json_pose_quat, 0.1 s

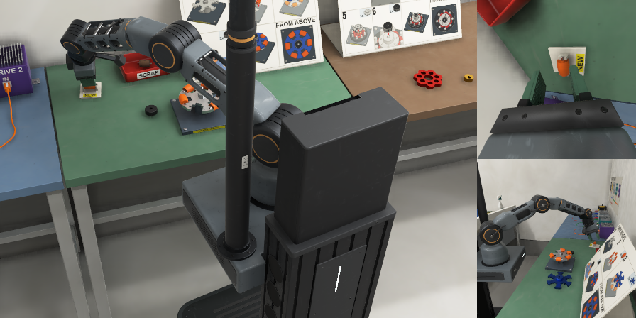R 668 268 62, 38 -14 -91, -86 31 -41, 44. Base. Camera -918 626 1207, 65 -35 -68, -46 -89 2
{"arm": {"position": [0.668, 0.268, 0.062], "rotation": [0.118, -0.563, 0.800, -0.171], "gripper": 0.044}, "base": [0.000, 0.000, 0.000]}

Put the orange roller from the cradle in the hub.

{"arm": {"position": [0.668, 0.270, 0.040], "rotation": [0.119, -0.564, 0.799, -0.171], "gripper": 0.036}}
